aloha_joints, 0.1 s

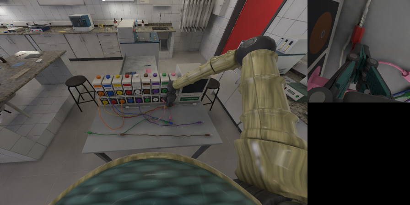R joints 110 27 33 96 -71 -42 135, 761 -196 31, 1 1 -100, -99 -11 -1, 0. Torso joints 729. Camera 127 -5 777, 67 -5 -74, -7 -100 0
[1.915, 0.464, 0.570, 1.678, -1.237, -0.727, 2.363, 0.00, 0.729]

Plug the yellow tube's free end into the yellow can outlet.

[1.910, 0.469, 0.578, 1.679, -1.237, -0.746, 2.363, 0.00, 0.730]
